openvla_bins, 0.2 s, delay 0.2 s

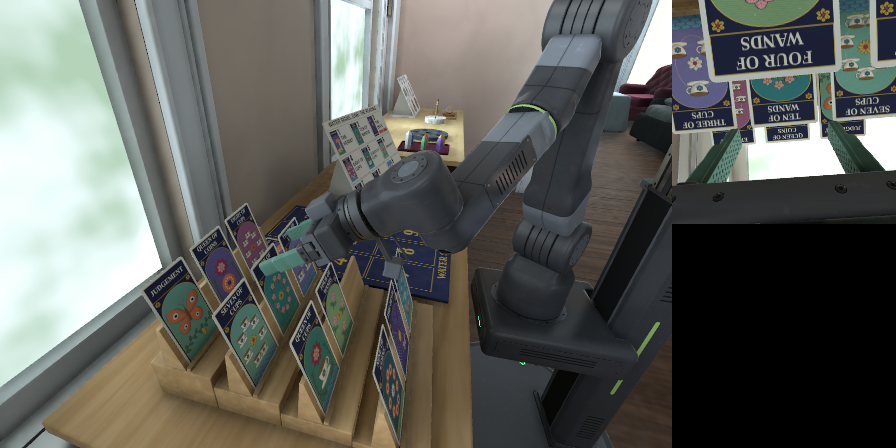R -79 38 496, -82 35 45, -27 46 -85, 87. Base. Camera 467, 0 -88 -48

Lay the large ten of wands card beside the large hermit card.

120 136 134 128 128 128 201 128 128 128
